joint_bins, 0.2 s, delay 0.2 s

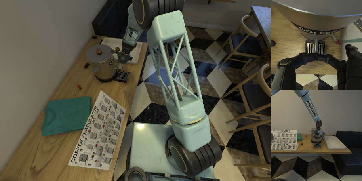R joints -29 44 -3 100 38 28 2, 692 398 152, 8 32 -94, 99 -14 4, 1, tips 0 -15 157, 30 100 175, 0 10 159, -30 99 175. Torso joints 571. Base. Camera 7 209 926, 50 4 -86, 8 -100 0

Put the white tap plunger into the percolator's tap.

128 128 128 128 128 128 128 6 128 128 128 128 128 128 128 128 128 128 128 128 128 128 128 128
